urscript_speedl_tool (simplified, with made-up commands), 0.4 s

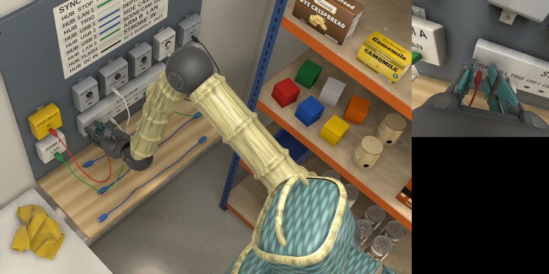R -215 1524 1036, -69 37 63, 67 0 74, 26. Base. Camera 1696, 9 82 56, 99 -11 0

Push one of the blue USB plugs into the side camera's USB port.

speedl(in_tool([0.011, -0.003, -0.097, 0.00, 0.00, 0.00]), a=5)
rq_move(196)
set_base([0.000, 0.000, 0.000])
